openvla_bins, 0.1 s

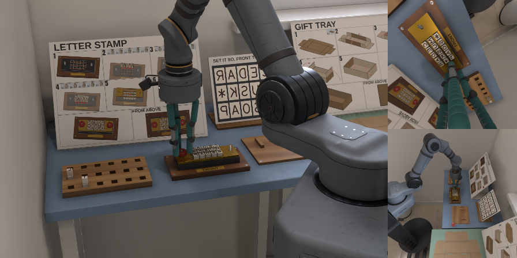R -32 46 1306, 1 90 43, 39 39 -83, 26. Base. Camera 658, -2 -90 -43

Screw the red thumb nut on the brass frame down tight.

128 128 128 129 169 148 42 128 128 128
